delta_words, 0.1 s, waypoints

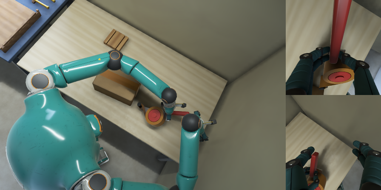R 390 969 157, 51 85 8, 16 0 -99, 101, tips 0 -59 146, 12 58 147, -12 59 147. L 270 1103 254, 24 96 -11, -15 -7 -99, 16, tips 0 18 145, 12 -15 147, -12 -15 145. Base. Camera 1991, 10 95 30, 99 -11 0

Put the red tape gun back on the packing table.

R away 1 close 1t500500500i500500500m500500500 L right 20 down 47 near 9 tipright 1 close 14t500472485i500517493m500521492 B500500500
